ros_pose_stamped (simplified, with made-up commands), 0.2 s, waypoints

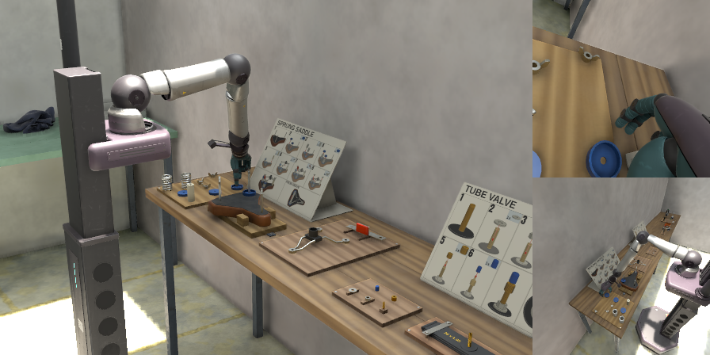R 576 263 37, 1 2 -100, 55 83 2, 65, tips 15 7 124, 24 87 126, 7 87 126, -10 40 66, -21 39 60. Base. Camera -670 -1841 867, 52 79 -32, 83 -55 -1
pose: {position: {x: 0.5763, y: 0.2634, z: 0.0372}, orientation: {x: 0.287, y: 0.958, z: 0.008, w: 0.000}}
gripper: {position: 0.0647}
thumb: {thumb_x: 0.0150, thumb_y: 0.0069, thumb_z: 0.1242}
index: {index_x: 0.0239, index_y: 0.0865, index_z: 0.1255}
middle: {middle_x: 0.0066, middle_y: 0.0867, middle_z: 0.1256}
ring: {ring_x: -0.0096, ring_y: 0.0402, ring_z: 0.0660}
little: {little_x: -0.0212, little_y: 0.0389, little_z: 0.0596}
base: {forward: 0.0000, left: 0.0000, turn_left: 0.000}

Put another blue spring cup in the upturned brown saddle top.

pose: {position: {x: 0.5768, y: 0.2645, z: 0.0155}, orientation: {x: 0.287, y: 0.958, z: 0.008, w: 0.001}}
gripper: {position: 0.0657}
thumb: {thumb_x: 0.0149, thumb_y: 0.0065, thumb_z: 0.1243}
index: {index_x: 0.0239, index_y: 0.0869, index_z: 0.1255}
middle: {middle_x: 0.0066, middle_y: 0.0872, middle_z: 0.1253}
little: {little_x: -0.0208, little_y: 0.0389, little_z: 0.0587}
base: {forward: 0.0005, left: -0.0003, turn_left: 0.000}
